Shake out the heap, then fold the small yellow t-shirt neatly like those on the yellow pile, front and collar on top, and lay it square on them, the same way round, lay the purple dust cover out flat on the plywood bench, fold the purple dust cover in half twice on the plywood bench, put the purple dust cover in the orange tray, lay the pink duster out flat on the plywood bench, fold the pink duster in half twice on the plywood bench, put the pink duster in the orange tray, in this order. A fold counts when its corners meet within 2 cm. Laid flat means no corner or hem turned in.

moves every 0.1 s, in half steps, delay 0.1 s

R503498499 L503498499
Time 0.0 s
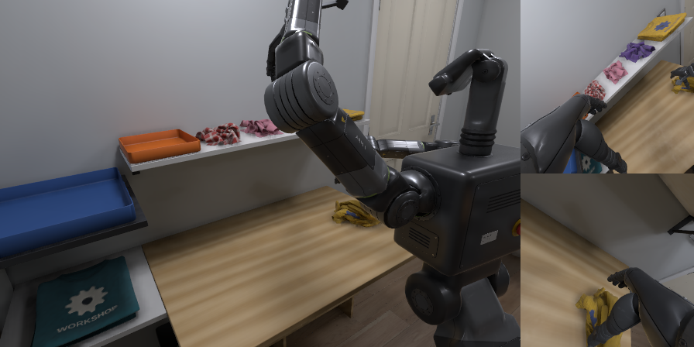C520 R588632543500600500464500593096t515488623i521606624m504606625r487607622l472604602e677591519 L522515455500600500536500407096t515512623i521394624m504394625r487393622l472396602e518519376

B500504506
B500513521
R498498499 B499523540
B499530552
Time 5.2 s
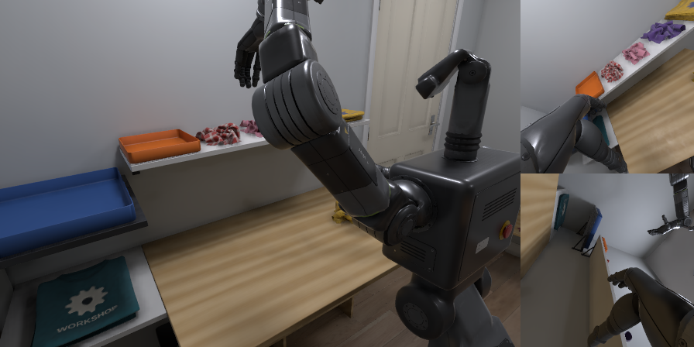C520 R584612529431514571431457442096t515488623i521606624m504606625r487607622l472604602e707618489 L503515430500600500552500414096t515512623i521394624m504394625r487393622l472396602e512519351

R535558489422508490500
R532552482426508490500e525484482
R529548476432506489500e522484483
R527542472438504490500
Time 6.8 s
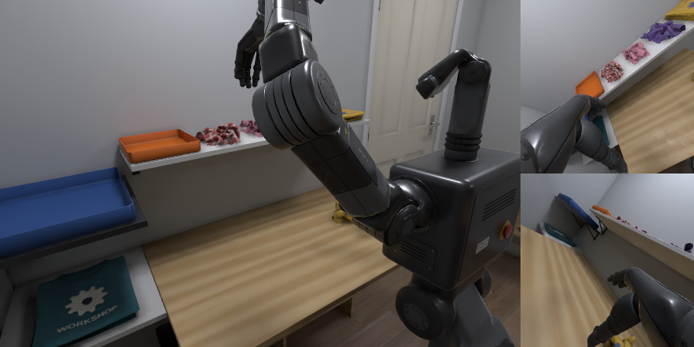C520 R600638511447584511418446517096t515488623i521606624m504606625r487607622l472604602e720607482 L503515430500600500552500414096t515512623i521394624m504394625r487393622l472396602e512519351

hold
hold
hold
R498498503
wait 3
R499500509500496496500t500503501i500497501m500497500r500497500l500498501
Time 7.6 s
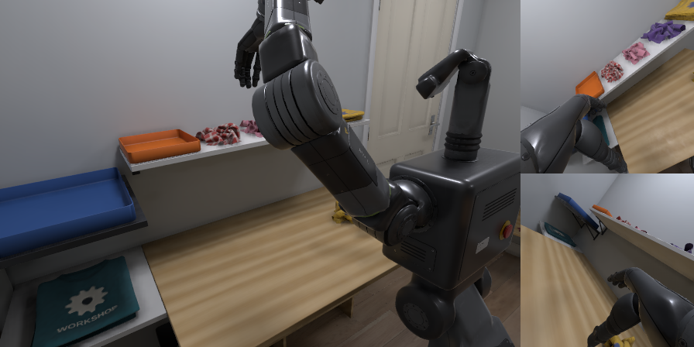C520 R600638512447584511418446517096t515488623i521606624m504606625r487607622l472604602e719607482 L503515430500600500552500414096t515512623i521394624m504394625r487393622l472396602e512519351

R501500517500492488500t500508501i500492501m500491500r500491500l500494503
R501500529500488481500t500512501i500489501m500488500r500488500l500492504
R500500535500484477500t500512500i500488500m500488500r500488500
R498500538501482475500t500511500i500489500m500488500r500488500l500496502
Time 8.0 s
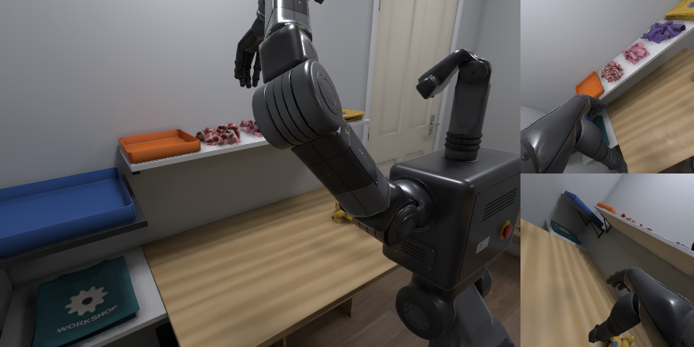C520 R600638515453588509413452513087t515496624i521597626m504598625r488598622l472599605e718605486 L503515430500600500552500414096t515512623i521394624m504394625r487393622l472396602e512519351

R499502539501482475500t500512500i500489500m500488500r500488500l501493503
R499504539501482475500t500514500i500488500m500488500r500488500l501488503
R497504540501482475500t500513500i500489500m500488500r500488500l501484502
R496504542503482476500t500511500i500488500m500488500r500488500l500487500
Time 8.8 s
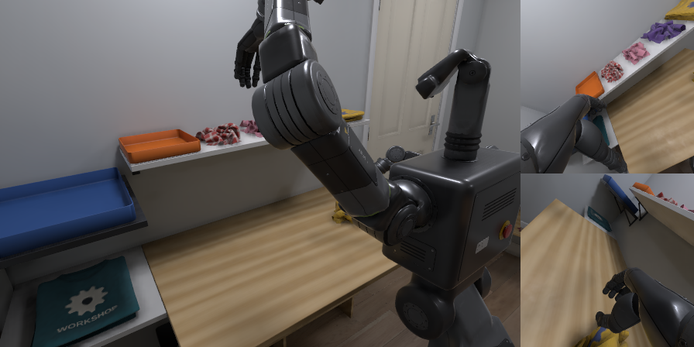C520 R601640531484599503402485488033t515523624i521570626m504570625r488570622l472575609e698613501 L503515430500600500552500414096t515512623i521394624m504394625r487393622l472396602e512519351

R492512544501484475500t500504499i500496499m500497499
R493512545501484475500t500501500i500499500m500499500
R493514545504482474500t500501500
R492516544506482475500t500499500
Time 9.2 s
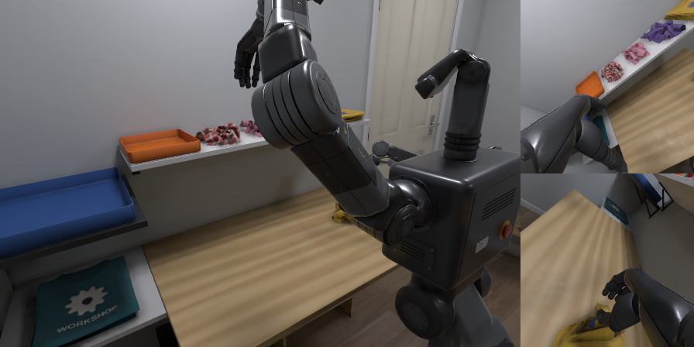C520 R600643540502600502403502476026t515526624i521567625m504568625r488569622l472571609e685612508 L503515430500600500552500414096t515512623i521394624m504394625r487393622l472396602e512519351

R490520543506482475500i500501500
R489530545507482476500
R488540547509484477500
R490538539509488482500
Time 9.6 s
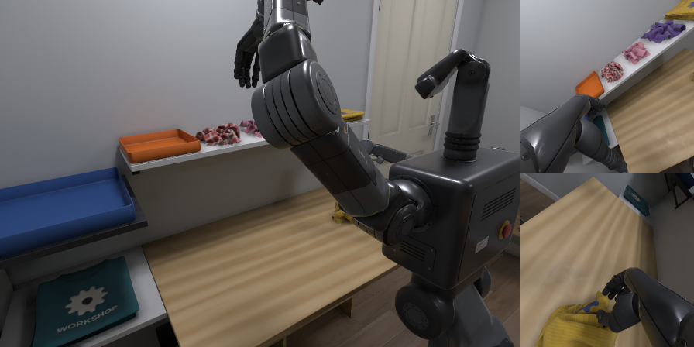C520 R599648549519598507409520464028t515525624i521568625m504568625r488569622l472571609e671610514 L503515430500600500552500414096t515512623i521394624m504394625r487393622l472396602e512519351

R493526526506490487500
R499512513504494493500
R500504504
hold
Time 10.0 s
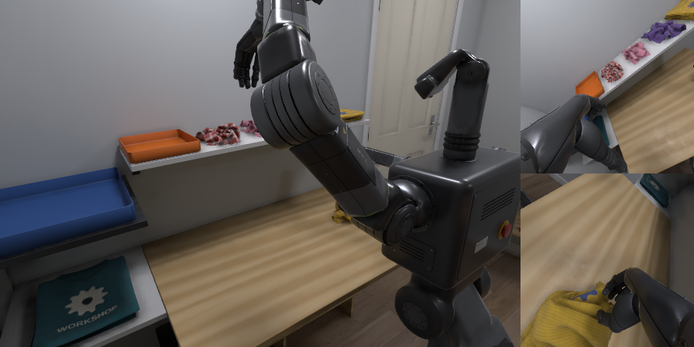C520 R597654555528595513415531458028t515525624i521568625m504568625r488569622l472571609e662609515 L503515431500600500552500414096t515512623i521394624m504394625r487393622l472396602e512519351

hold
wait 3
R504498498
hold
hold
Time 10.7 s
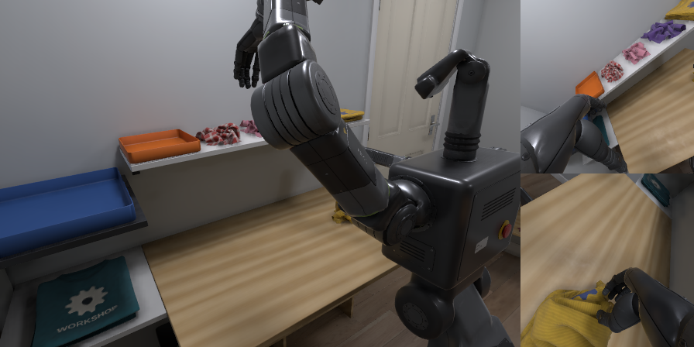C520 R597654555528595513415531458028t515525624i521568625m504568625r488569622l472571609e663609515 L503515431500600500552500414096t515512623i521394624m504394625r487393622l472396602e512519351

hold
R502504501t500502500i500497500m500497500r500497500l500497500
R503512502t500504500i500495500m500496500r500495500l500495500
R505520503i500496500
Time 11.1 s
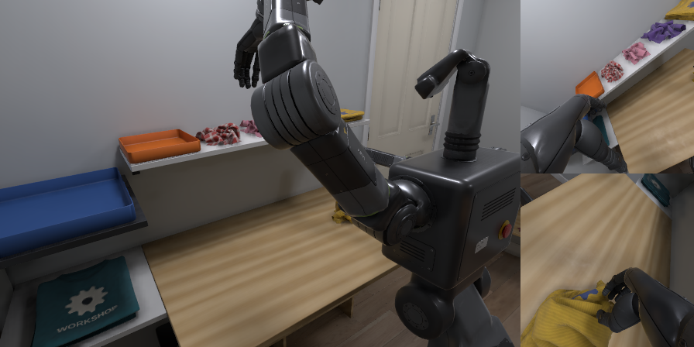C520 R598654556528595513415531458026t515526624i521567625m504567625r488568622l472570609e663609515 L503515430500600500552500414096t515512623i521394624m504394625r487393622l472396602e512519351

R505524503t500501500m500499500
R505528503t501509498i500495499m500497499
R504526505t500499500i500499500m500499500
R504528505t500506499i500496499m500498499
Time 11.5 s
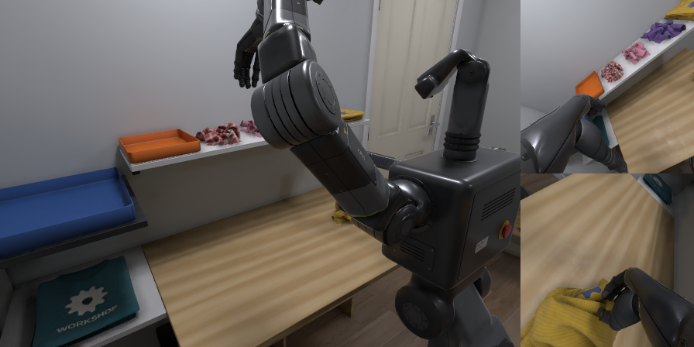C520 R599660556528595513415531458016t516532623i521562625m504563625r488564622l472566609e663611515 L503515431500600500552500414096t515512623i521394624m504394625r487393622l472396602e512519351

R503526502t499497501i500502500m500501500
R502522501
R502514501
hold
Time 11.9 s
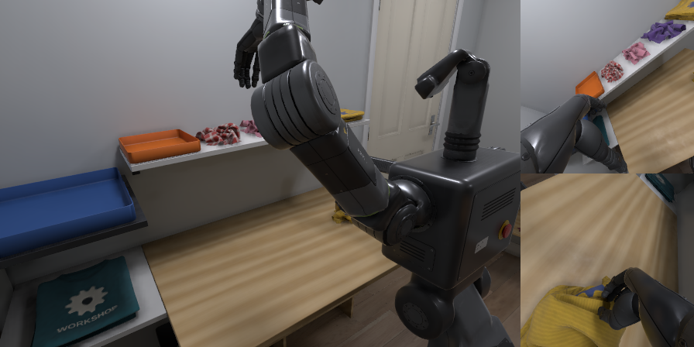C520 R599665557528595513415531458018t515531624i521563625m504563625r488564622l472566609e662613514 L503515431500600500552500414096t515512623i521394624m504394625r487393622l472396602e512519351

hold
Rt500502500i500499500m500498500r500497500l500497500
Rt500504500i500496500m500496500r500495500l500494500
Rr500495500
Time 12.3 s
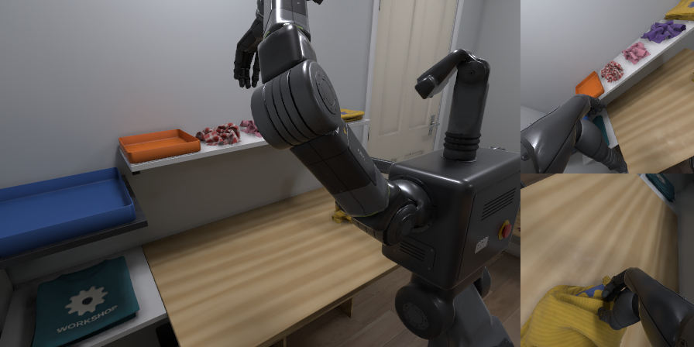C520 R599665557528595513415531458017t515531624i521563625m504563625r488563622l472565609e662613514 L503515430500600500552500414096t515512623i521394624m504394625r487393622l472396602e512519351

Rt500504500i500496500m500496500r500495500l500494500
Rt500503500i500496500m500496500r500495500l500494500
Rt500503500i500496500m500496500r500495500l501494500
Rt500504500i500496500m500496500r500495500l501494500
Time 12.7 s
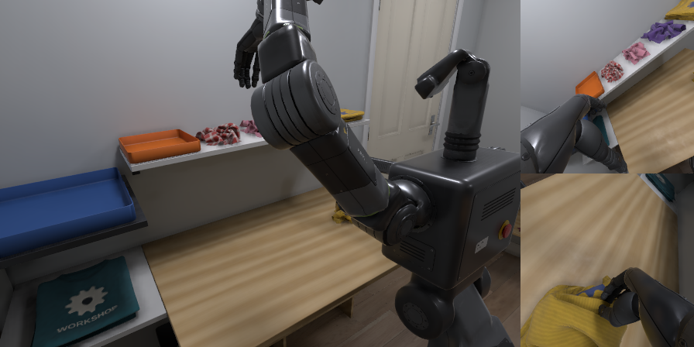C520 R599665557528595513415531458008t515535624i521558625m504558625r488556622l472557610e662613514 L503515431500600500552500414096t515512623i521394624m504394625r487393622l472396602e512519351

R500500500t500504500i500496500m500496500r500495500l500494500
Rt500504500i500496500m500496500r500495500l500495500
Rt500504500i500495500m500496500r500494500
Rt500504500i500495500m500495500
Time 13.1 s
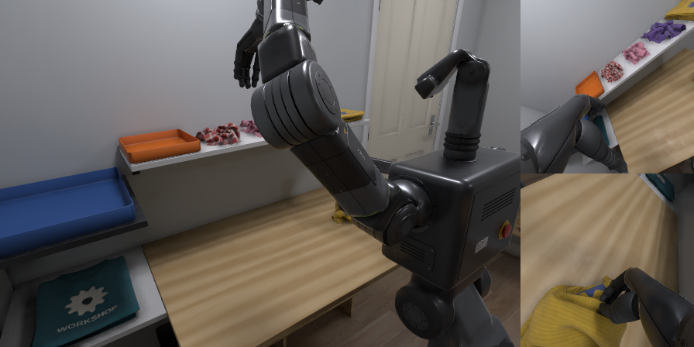C520 R599666557528595513415531458000t515539624i521553626m504553625r488550622l472550610e662613514 L503515431500600500552500414096t515512623i521394624m504394625r487393622l472396602e512519351

Rt500506500i500494499m500495500
Rt500507500m500495500
Ri500495498
Rt502519493i499490496m501494497
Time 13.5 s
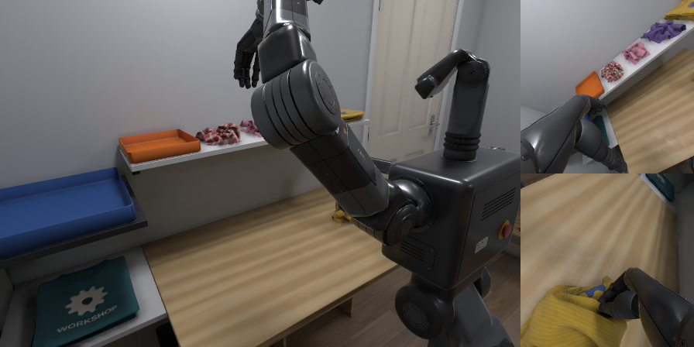C520 R599666557528595513415531458000t515539626i521550626m504550627r488547622l472549610e662613514 L503515430500600500552500414096t515512623i521394624m504394625r487393622l472396602e512519351

Rt504535484i498483492m501488494
Rt506545474i496478488m501485491
Rt506543476
hold
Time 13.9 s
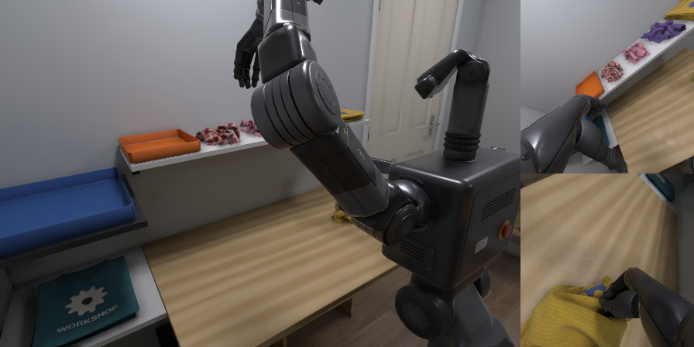C520 R599666557528595513415531458000t514545625i522549625m503551627r488547622l472549610e662613514 L503515431500600500552500414096t515512623i521394624m504394625r487393622l472396602e512519351

hold
R499486497
R499472495
R496458491
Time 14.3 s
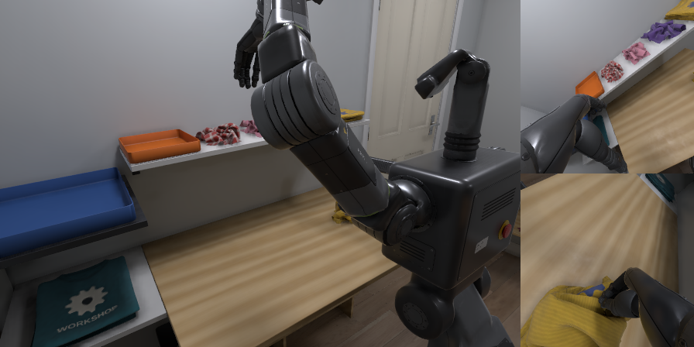C520 R599664557528595513415531458000t515546624i523549625m505552628r488547622l472549610e662613514 L503515431500600500552500414096t515512623i521394624m504394625r487393622l472396602e512519351

R496450488 L501498498
R496446484498506508500
R502446482494510517500
R505448480491514523500
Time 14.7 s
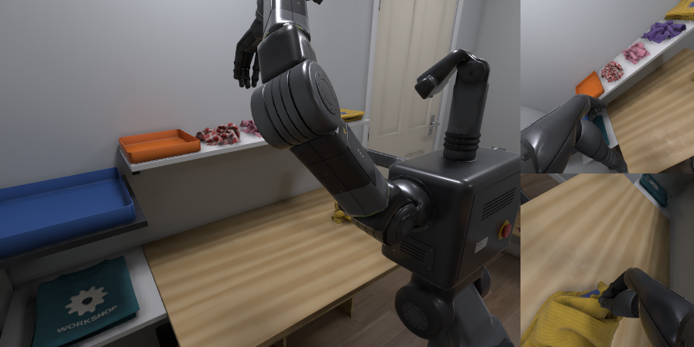C520 R598654554525596512412527460000t515546624i523549625m505552628r488547622l472549610e664611514 L503515430500600500552500414096t515512623i521394624m504394625r487393622l472396602e512519351

R507450476490514524500e549496492
R509450473489514526500
R511454471490514524500
R508462475490512520500
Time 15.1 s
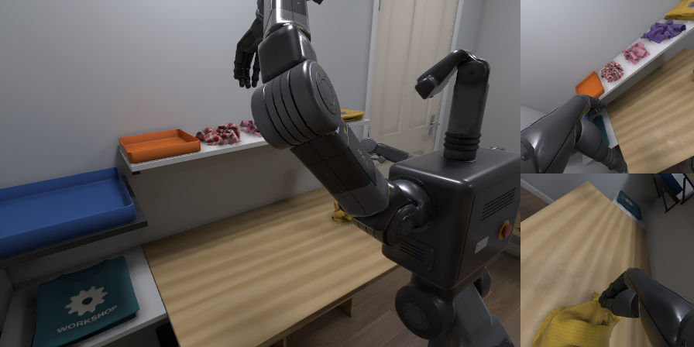C520 R599644549508600504406509468000t515546624i523549625m505552628r488547622l472549610e674610513 L503515430500600500552500414096t515512623i521394624m504394625r487393622l472396602e512519351

R507474481494508513500
R504486490498504508500
hold
hold
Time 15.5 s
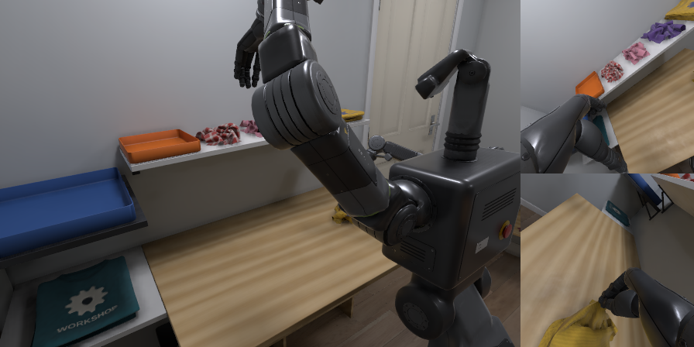C520 R599640545500600501404500473000t515546624i523549625m505552628r488547622l472549610e681611510 L503515430500600500552500414096t515512623i521394624m504394625r487393622l472396602e512519351

hold
hold
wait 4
R496482491499502502500 L497516505504506500500
R492462479499504506500 L494536510508514502500
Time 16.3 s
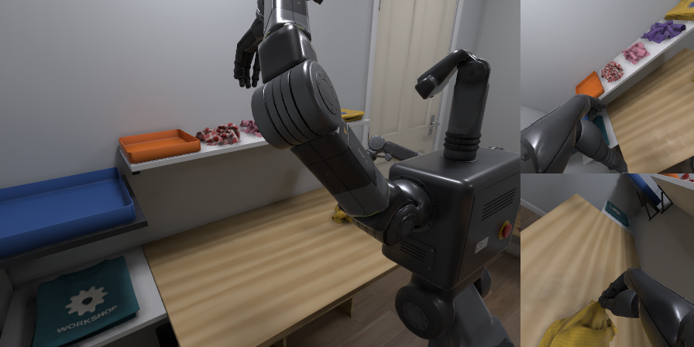C520 R599640545500600500404500473000t515546624i523549625m505552628r488547622l472549610e681611510 L503515431500600500552500414096t515512623i521394624m504394625r487393622l472396602e512519351

R487438468499506509500 L489558514512522503500
R482424461498506511500 L486568515514526504500
R480416460497508512500 L487574518517528503500
R482414461497508512500 L489574519518530504500
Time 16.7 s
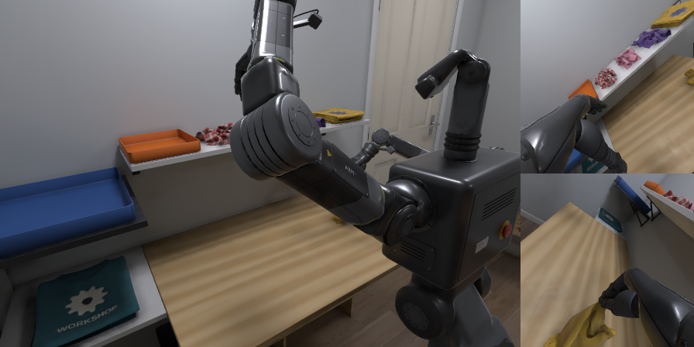C520 R596627539493600500403493477000t515546624i523549625m505552628r488547622l472549610e683609511 L501527434498600509537509408096t515512623i521394624m504394625r487393622l472396602e505528347

R482416461494508513500 L492572521518530504500
R481414462494508513500 L492572521517530503500
R480416464497508512500 L491570518517530503500
R480412464497508512500 L491570518517530503500
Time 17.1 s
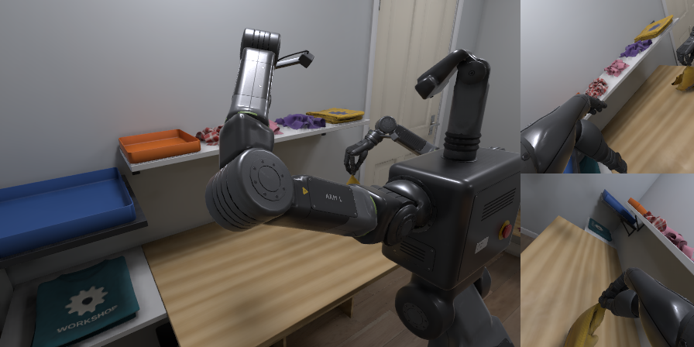C520 R592610531484599498403484483000t515546624i522549625m505552628r488547622l472549610e683606512 L499543439499598522517521404096t515512623i521394624m504394625r487393622l472396602e495545344

R480414467497508512500 L492566516517530503500
R482414468496508514500 L494564517517528503500t500498501i500502501m500503500r500503500l500502501
R481414470498508515500 L497560517516526500500t500492501i500508501m500508500r500508500l500506503
R481414470498508518500 L498560518515526498500t500489501i500511501m500512500r500512500l500508504
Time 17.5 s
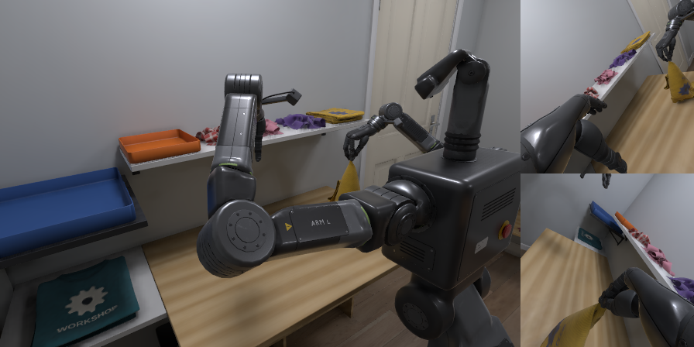C520 R587592524475597497404475489000t514546624i522549625m505552628r488547622l472549610e680601515 L497556443502594533496533406096t515511623i521396625m504395625r488395622l472397603e489564343

R481412470499506521500 L500560519516524496500t500488500i500513500m500512500r500512500
R480412471499506521500 L502560520518524494500t500495501i500501500m500501500r500506500l500504502
R480410471499506521500e481468512 L508558521516522493500t500481501i500508501m500505500r500505500l501505502
R482410472499508521500 L510556522516522493500t500497500i500503500
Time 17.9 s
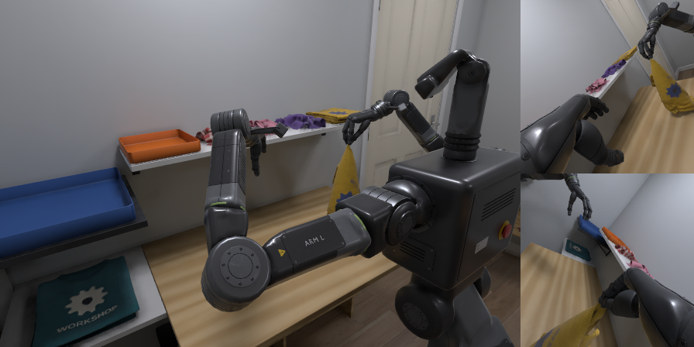C520 R582574518462593498408462494000t514546624i522549625m505552628r488547622l472549610e675596517 L498569447512590543481544412078t515499625i521406626m504405625r488407622l472404607e488579343

R483412473499506521500 L515556525516522493500t500487499i500508500
R483412473499506521500 L517554527516524493500t500506499i500497499e504526498
R481408474499506521500 L520554529516524493500i500499500l500501501
R481410474499506521500 L520552529515522495500
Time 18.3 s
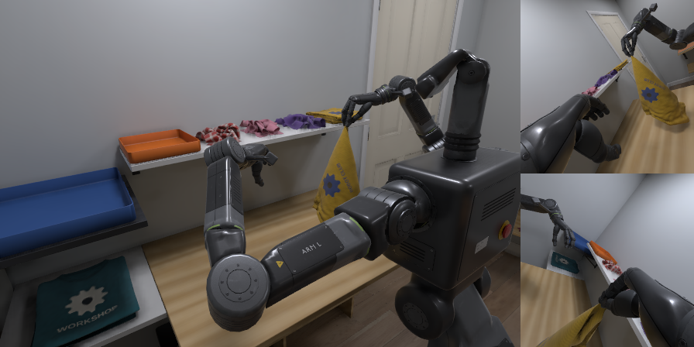C520 R578555512449586500414449498000t514546624i522549625m505552628r488547622l472549610e670589520 L501580452524584549470555422065t515491625i521411626m504410625r488410622l473408608e488588343

R482410475499508521500 L524550529516522496500
R482408475499508521500 L527550528518522494500e495526520
R481408477501506522500 L527548528516522493500e495568535
R480412479501506522500 L529546529516524493500e498592550
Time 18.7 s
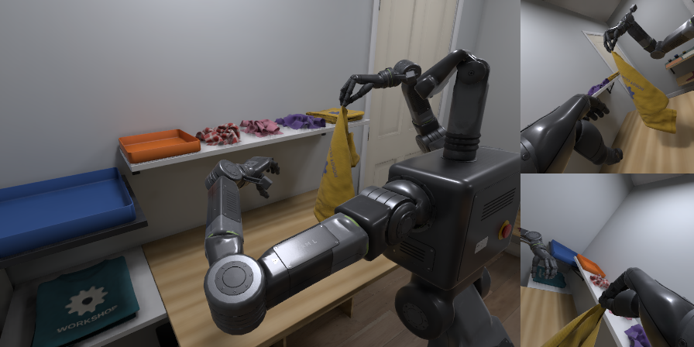C520 R573536507438578502422438502000t514546624i522549625m505552628r488547622l472549610e663580521 L506591458535576554461564434070t515495624i521411626m504410625r488410622l473410609e488590344

R484428483498506518500 L527538526512520496500
R490448489500504512500 L521526520509514496500
R499472495500502507500 L513510510
hold
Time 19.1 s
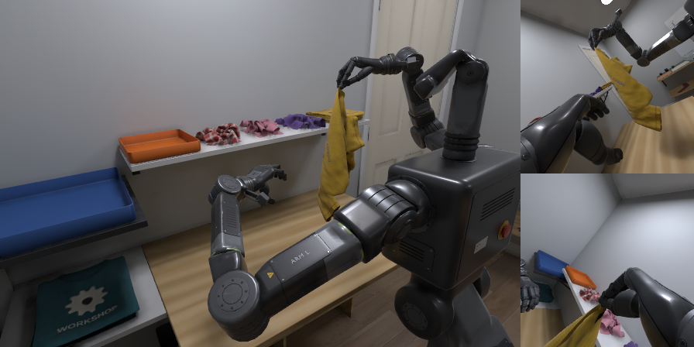C520 R569523504430572505428430505000t514546624i522549625m505552628r488547622l472549610e657572521 L511598463545571555456571445070t515495624i521411626m504410625r488410622l473410609e488605353

hold
hold
hold
hold
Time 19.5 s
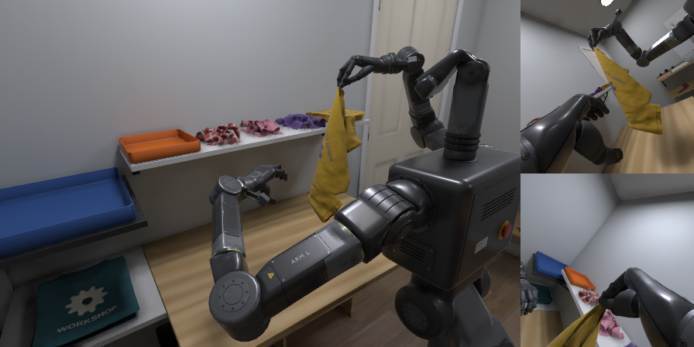C520 R569523504430571505429429505000t514546624i522549625m505552628r488547622l472549610e657572521 L511598463545571555456571445070t515495624i521411626m504410625r488410622l473410609e488606354

hold
R504498500 L503496499
hold
hold
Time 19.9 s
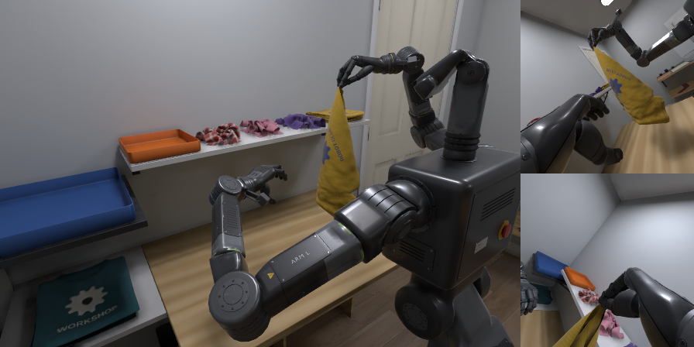C520 R569523504430571505429429505000t514546624i522549625m505552628r488547622l472549610e657572521 L511598463545571555456571445070t515495624i521411626m504410625r488410622l473410609e488606354

L503498499
hold
hold
hold
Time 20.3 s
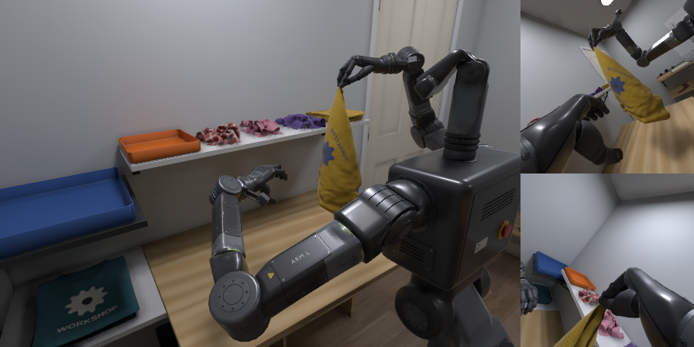C520 R569523504430571505429429505000t514546624i522549625m505552628r488547622l472549610e657572521 L511598463545571555456571445070t515495624i521411626m504410625r488410622l473410609e488606354

hold
hold
hold
hold
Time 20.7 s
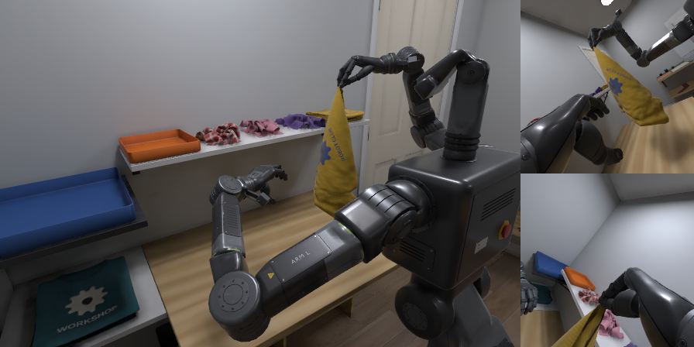C520 R569523504430571505429430505000t514546624i522549625m505552628r488547622l472549610e657572521 L511598463545571555456571445070t515495624i521411626m504410625r488410622l473410609e488606354

hold
hold
hold
hold
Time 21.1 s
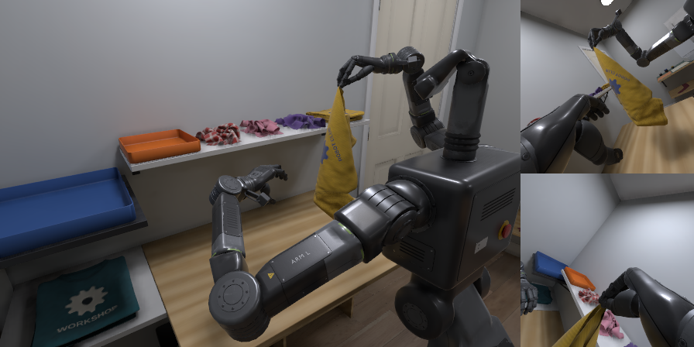C520 R569523504430571505429430505000t514546624i522549625m505552628r488547622l472549610e657572521 L511598463545571555456571445070t515495624i521411626m504410625r488410622l473410609e488606354

hold
hold
hold
hold
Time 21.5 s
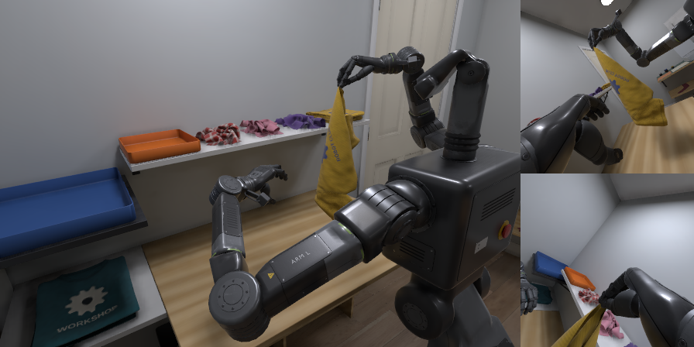C520 R569523504430571505429430505000t514546624i522549625m505552628r488547622l472549610e657572521 L511598463545571555456571445070t515495624i521411626m504410625r488410622l473410609e488606354

hold
hold
hold
hold
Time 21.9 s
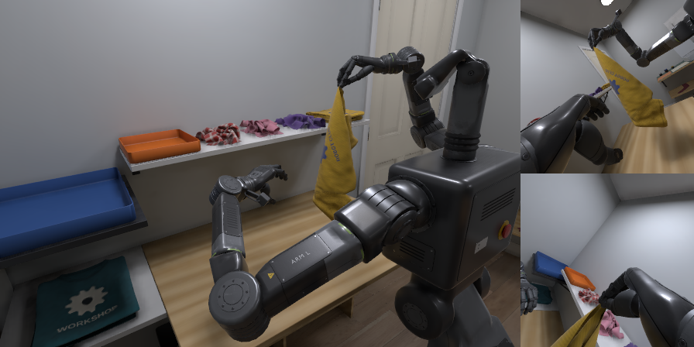C520 R569523504430571505429430505000t514546624i522549625m505552628r488547622l472549610e657572521 L511598463545571555456571445070t515495624i521411626m504410625r488410622l473410609e488606354

hold
hold
hold
hold
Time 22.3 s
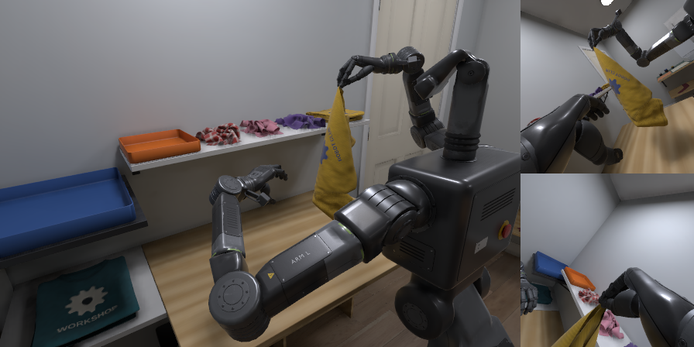C520 R569523504430571505429430505000t514546624i522549625m505552628r488547622l472549610e657572521 L511598463545571555456571445070t515495624i521411626m504410625r488410622l473410609e488606354

hold
hold
hold
hold
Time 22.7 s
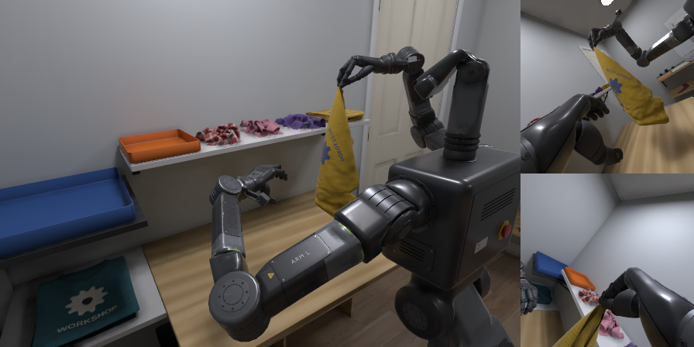C520 R569523504430571505429430505000t514546624i522549625m505552628r488547622l472549610e657572521 L511598463545571555456571445070t515495624i521411626m504410625r488410622l473410609e488606354

hold
hold
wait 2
R505498503496504502500 L507494500502502504500
R505498508492510502500 L512492500506506506500
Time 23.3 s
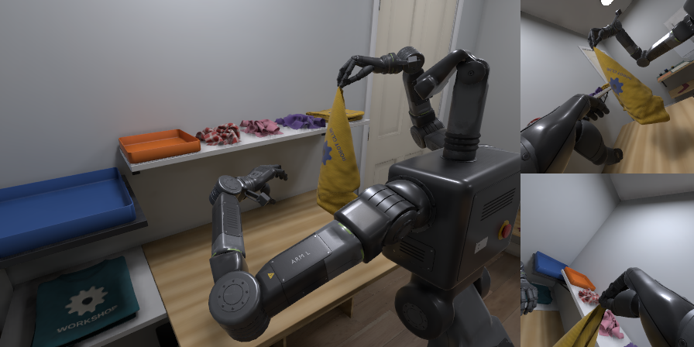C520 R569523504430571505429430505000t514546624i522549625m505552628r488547622l472549610e657572521 L511598463545571555456571445070t515495624i521411626m504410625r488410622l473410609e488606354

R504498509486516503500 L516488500508508510500
R504498509484520504500 L516486500512510512500
R505498510482522506500 L519484500513510513500
R506498513482524506500 L521482501513510513500
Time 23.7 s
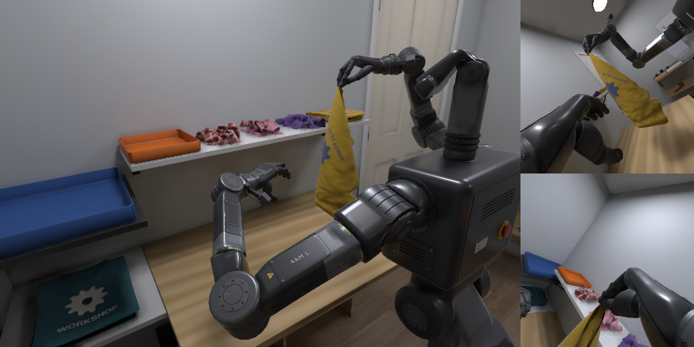C520 R569523505429570506432429518000t514546624i522549625m505552628r488547622l472549610e658572521 L513596463543570557449571451070t515495624i521411626m504410625r488410622l473410609e488607356

R504500512482522506500 L521482501512510512500
R504498512482522506500 L521484501512510512500
R504498512482522506500 L521484501512510512500
R504498512482522506500 L521484501512510512500
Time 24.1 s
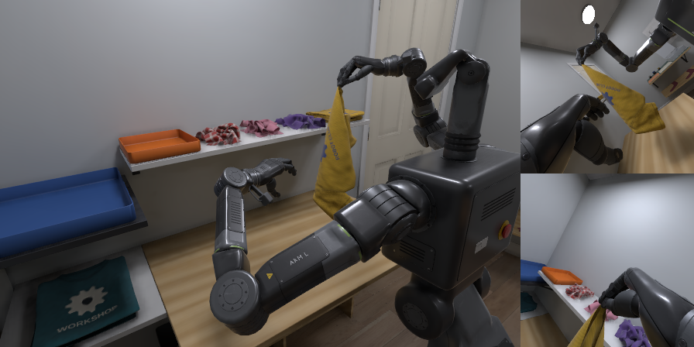C520 R570523508427568508439430537000t514546624i522548625m505553628r488547622l472549610e660571521 L517593463541569560440570462070t515495624i521411626m504410625r488410622l473410609e487609359

R503498511482522506500 L521484501513510513500
R503498511482522506500 L522484502513510513500
R504498509482522506500 L521484504512510512500
R504498512481522505500 L521484504512510512500e495498520
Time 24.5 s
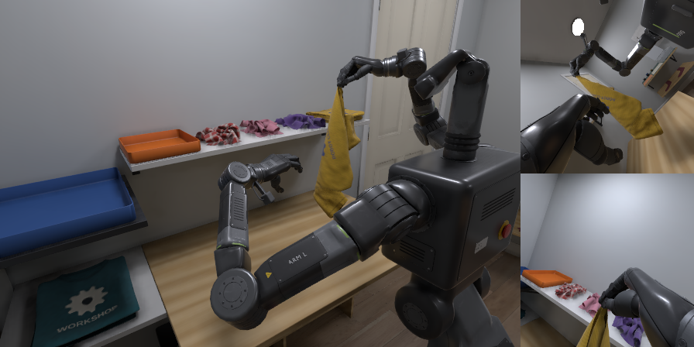C520 R570523511426566511449433555000t513546624i522548625m505553628r488547622l472549610e659569521 L521590464540567563431567473070t515495624i521411626m504410625r488410622l473410609e487611363

R504498512481524505500m500482490 L522482502512510512500
R504498512482524506500 L525482501512510512500
R504498509482522506500 L524484503513510513500
R504498509484522504500 L524484503513510513500
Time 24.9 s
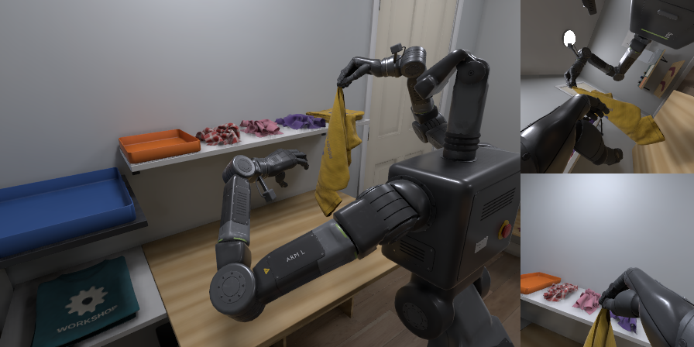C520 R570523513425565515462440571000t512546624i522547624m504553628r488547622l472549610e657566521 L525586465539565566424563483070t515495624i521411626m504410625r488410622l473410609e486611367

R505498510484522504500 L524484503512510512500
R504500512482522506500i496480489 L524484503512510512500t500497500i500501500m500503500r500503500l500501500
R504498512481522507500 L524482503512510514500t500495500i500503500m500505500r500505500l500503500
R505498510481522507500 L526482504511508516500m500505500
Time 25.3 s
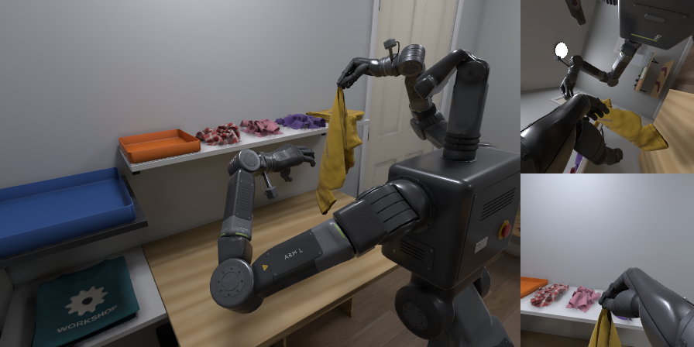C520 R571523516426564518476449582000t512550623i522545624m504550627r488547622l472549610e655563520 L529583465538562569418557494069t515495624i521411626m504411625r488410622l473411609e485611373

R504500509483522508500t508535479 L526484504511506516500i500503500l499499499
R504500509483522508500e492486498 L526482504511506516500t500494500
R504498509483522508500t503493501i499505501m500500498r500504500l500502500e499476495 L526482504511506516500t500499500l499495498
R505498510483522508500l500504500e507470493 L528482503511506516500t500501500i500501500l499496499
